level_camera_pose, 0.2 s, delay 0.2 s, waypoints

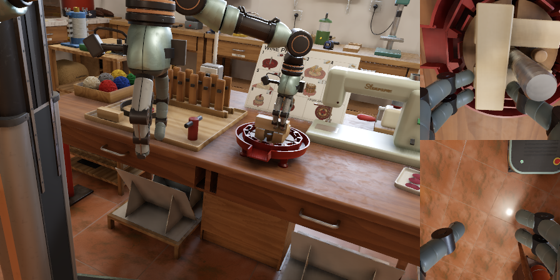R -72 191 425, -1 100 -9, 1 9 100, 54, tips 0 -36 145, 12 35 146, -12 35 146. L 244 346 948, -2 100 0, 45 1 89, 34, tips 0 26 145, 12 -25 147, -12 -25 147. Base. Camera 470, 3 41 91, 100 -8 0
R482548356499600491501509600054t500500500i500500500m500500500 L561587487498600500545501589034t500500500i500500500m500500500 B500500500

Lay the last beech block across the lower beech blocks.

R482548356500600491502509600055 L561585487498600500545500589037t500501500i500498500m500498500
